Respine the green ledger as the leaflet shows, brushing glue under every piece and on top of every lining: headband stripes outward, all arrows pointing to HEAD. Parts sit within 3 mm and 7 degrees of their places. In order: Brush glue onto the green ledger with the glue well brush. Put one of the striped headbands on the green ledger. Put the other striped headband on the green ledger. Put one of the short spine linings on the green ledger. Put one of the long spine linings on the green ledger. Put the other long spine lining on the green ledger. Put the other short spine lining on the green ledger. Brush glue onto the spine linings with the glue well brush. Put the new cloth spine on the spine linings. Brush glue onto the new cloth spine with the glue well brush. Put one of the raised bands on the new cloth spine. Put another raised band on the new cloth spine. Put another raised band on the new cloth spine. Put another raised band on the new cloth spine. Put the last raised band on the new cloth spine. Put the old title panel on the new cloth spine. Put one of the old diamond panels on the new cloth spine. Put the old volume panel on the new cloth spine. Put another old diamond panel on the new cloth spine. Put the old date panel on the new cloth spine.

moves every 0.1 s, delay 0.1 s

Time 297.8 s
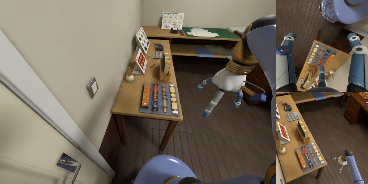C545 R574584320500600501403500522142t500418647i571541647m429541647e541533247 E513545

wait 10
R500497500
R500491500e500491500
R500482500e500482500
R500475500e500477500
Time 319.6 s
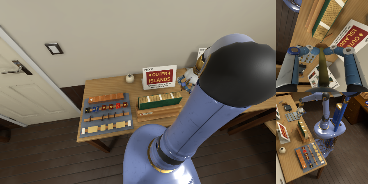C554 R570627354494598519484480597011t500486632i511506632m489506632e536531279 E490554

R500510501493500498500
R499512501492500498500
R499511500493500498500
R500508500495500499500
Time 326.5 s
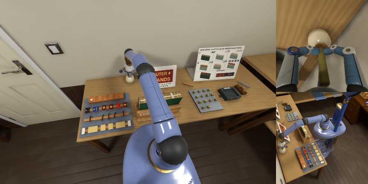C554 R480679432494598518484481597011t500485632i511506632m489506632e508594346 E490554

Rt500498500i501501500m499501500
Rt500498500i501501500m499501500
Rt500498499i501501499m498501499
Rt500495499i505503499m494503499
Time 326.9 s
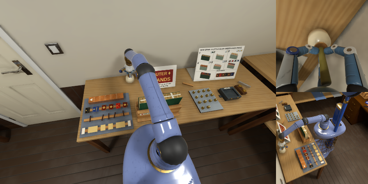C554 R480679432494598518484481597015t500483632i513507632m487506633e508594346 E490554

Rt500490500i510506500m490506500
Rt500492501
hold
Rm498502500
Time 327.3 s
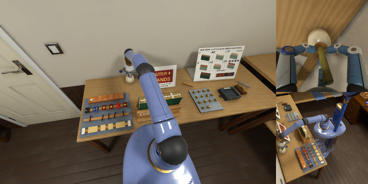C554 R480679432494598518484481597033t500474632i521512632m479511632e508594346 E490554

Rm499501500
hold
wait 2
R500489500t500502500i499500500m501500500
R500477500t500506498i493497497m507497497
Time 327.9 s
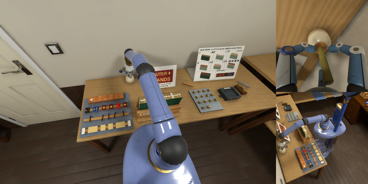C554 R480679432494598518484481597038t500473633i523513632m477513632e508594346 E490554

R500462500t500501500i499500500m501500500
R499453499t500505498i494497497m506497497
R495450492499500500500t500499501i501500502m499500502
R489456482t500502499i497498499m503498499
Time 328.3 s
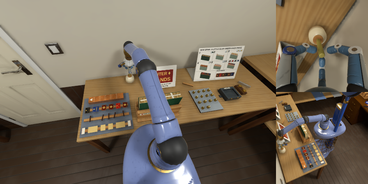C554 R480662432494598518484481597028t500478631i518511631m481511631e508588344 E490554

R481473467498500499500t500498501i502501502m498501502
R474491456498500499500i502501501m498501501
R470502451497500499500
R470506450
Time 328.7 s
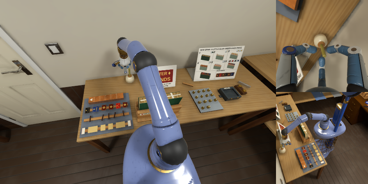C554 R471653417494598517484483597031t500476632i520511632m480512632e506572336 E490554

R471509450497500499500
R472511450497500499500
R471512451497500499500
R471512452497500499500
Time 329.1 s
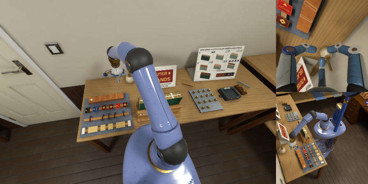C554 R459657396495599514484486598032t500476632i520512632m479512632e500562326 E490554

R471513452
R472513451497500499500
R472513451
R471513452497500500500
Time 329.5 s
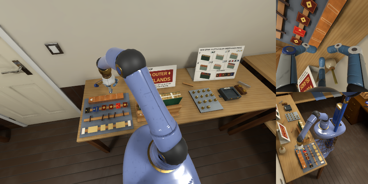C554 R446663376497599511484489598032t500476632i520512632m479512632e493558318 E490554

R471513452497500499500
R471513451
R471513451498499499500
R471513451497499500500
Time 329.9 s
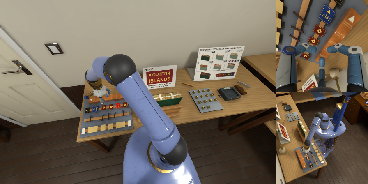C554 R434669356498600508483492598032t500476632i520512632m479512632e486557310 E490554

R471513452497500500500
R472513452
R472513451498500499500
R471513451498500499500
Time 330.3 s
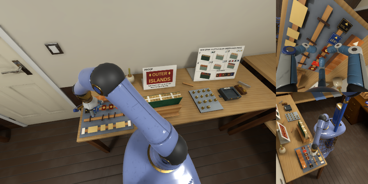C554 R422674336498600505483495598032t500476632i520512632m479512632e478559303 E490554

R471513452498500499500
R471513452498500500500
R473513454498500500500
R475513458498500500500
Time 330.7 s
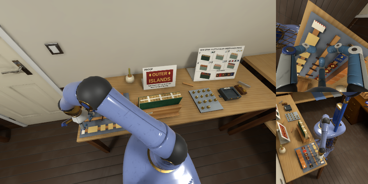C554 R410680315500600502483498599032t500476632i520512632m479512632e469563295 E490554

R483516471
R492516485
R498511495
R500504499
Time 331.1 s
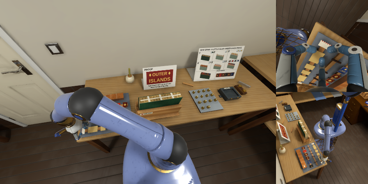C554 R404686305500600500483500599032t500476632i520512632m479512632e462569289 E490554

hold
hold
hold
R498508501
R496517502
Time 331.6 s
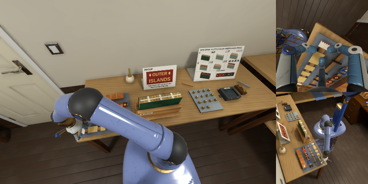C554 R403687305500600500483500599032t500476632i520512632m479512632e462570289 E490554

R497521501
R499517501500499500500
R500510500
hold
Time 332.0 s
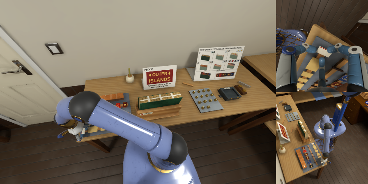C554 R402694305500600500482500598032t500476632i520512632m479512632e459575290 E490554

hold
hold
Rt500506500i496498500m504498500
hold
Ri496498500m504498500
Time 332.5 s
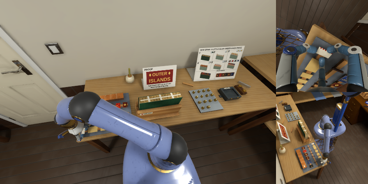C554 R402695305500600500482500598027t500479632i519511632m481511632e459576290 E490554

Rt500503500i496498500m504498500
Rt500499499i498499499m501499499
Rt500501498i496497497m504498497
R500497500i495497496
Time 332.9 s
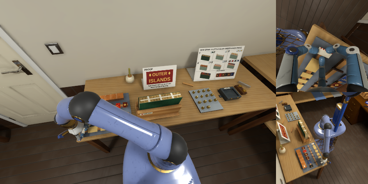C554 R402695305500600500482500598024t500481632i517510633m482510633e459576290 E490554

R500489500i495498497
R506483502
R516479505m505498498
R524480508i495500498
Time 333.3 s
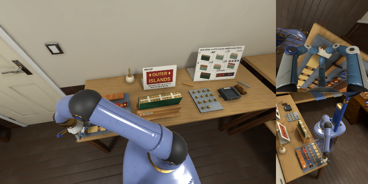C554 R404690306500600500482500598023t500481632i517509632m482510632e460573290 E490554

R528481510
R529482510
R529482510m505498497
R529482510t500501500
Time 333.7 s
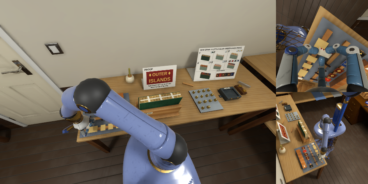C554 R415682310499600500482499598023t500481631i517509632m482510633e468562292 E490554

R529483511
R529483511499501499500
R529483510
R529482510
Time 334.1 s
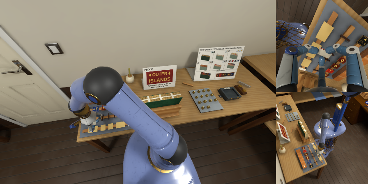C554 R428675314499600500483500599023t500481632i517509632m482509633e478554293 E490554

R530482510
R530482510
R529483510
R529483510
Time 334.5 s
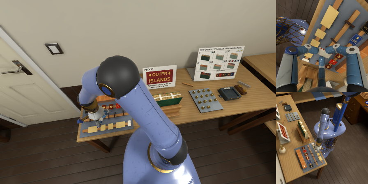C554 R440667318500600500483500599023t500481632i517509632m482509633e488546293 E490554

R529483510
R529483510
R529483510
R529482510
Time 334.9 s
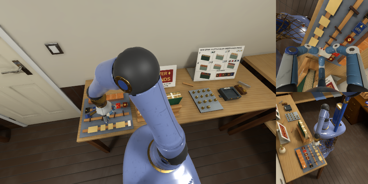C554 R454660323500600500483500599023t500481632i517509632m482509633e500539291 E490554

R529482510
R529483511
R529483511
R529483510m506498496
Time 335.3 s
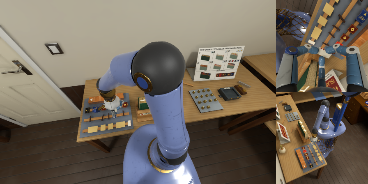C554 R464653326500600500483500599023t500481632i517509632m482509633e508535288 E490554

R529483510500500500500
R529483510
R530484511
R531486511
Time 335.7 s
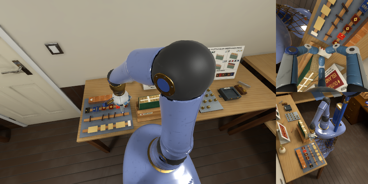C554 R477646331499600500483500599023t500481632i517509633m482509632e517532283 E490554

R531488511i494500497
R532491511
R533495511
R533497511
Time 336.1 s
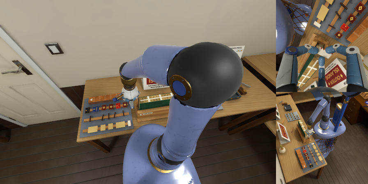C554 R490642335499600500483500599023t500481632i517509633m482509632e523531279 E490554

R533499512
R527504510
R518512506
R508513503
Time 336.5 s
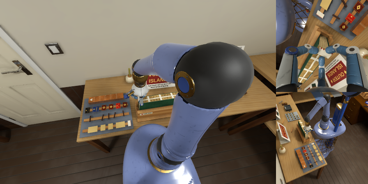C554 R502643339499600500483500599023t500481632i517509633m482509632e525531279 E490554

R503507501t500500501
hold
Rm506499497
Rt500502498i496498497m505499498
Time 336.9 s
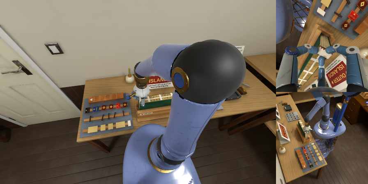C554 R504645340500600500483500599023t500481633i517509633m482509632e525531281 E490554

R499502500
R499505500500498500500
R499508501500497500500i495498497
R500508501500497500500t500501499m504498498
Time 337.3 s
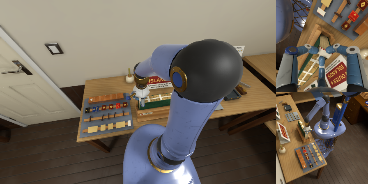C554 R503647340500600500481500598023t500481632i518509632m483509632e524531282 E490554

R500506500500498500500
hold
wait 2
R500501500
hold
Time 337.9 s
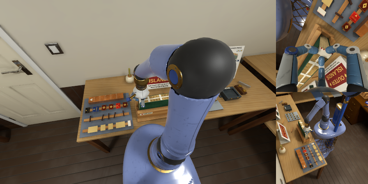C554 R503649340500600500479500598023t500481632i518509632m482509632e523532283 E490554

R500501500
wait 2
Rt500501500i497499499m502499499
Rt500500501i499500500m501500500
Rt500499500i501501500m499501500
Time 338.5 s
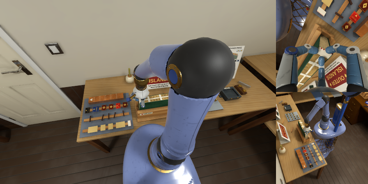C554 R503649340500600500479500598023t500481632i518509632m482509632e523532284 E490554

Rt500498500i502501500m498501500
Rt500497500i503502500m497502500
Rt500496500i504502500m496502500
Rt500495500i504503500m496503500
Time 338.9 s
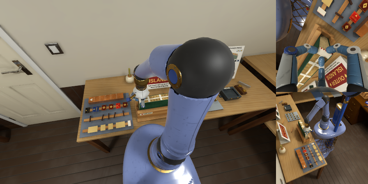C554 R503649340500600500479500598027t500479632i519510632m481510632e523532284 E490554

Rt500496500
Rt500497500
Rm499502500
Rm499501501
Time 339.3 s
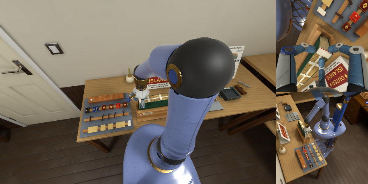C554 R503649340500600500479500598037t500473632i523513632m477513632e523532284 E490554

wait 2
R500491500t500501500i499500500m501500500
R498482498t500504499i495497498m505498498
R489479489t500509496i489494494m510494494
R479482478500501500500t500512494i485491490m515491490
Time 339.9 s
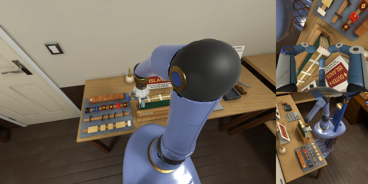C554 R503646340500600500479500598035t500475632i522513632m478513632e524531281 E490554

R470494470500502500500t500499501i501500501m499500501
R467507466t500494504i508504506m493504506
R470524469499502500500
R477537475
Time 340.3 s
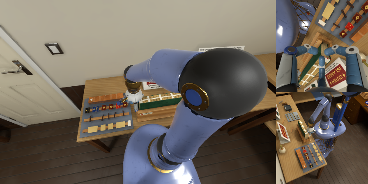C554 R492643329500600501481499598023t500479631i516509630m484509630e526530275 E490554

R483547483
R488551488
R493552492
R496553495
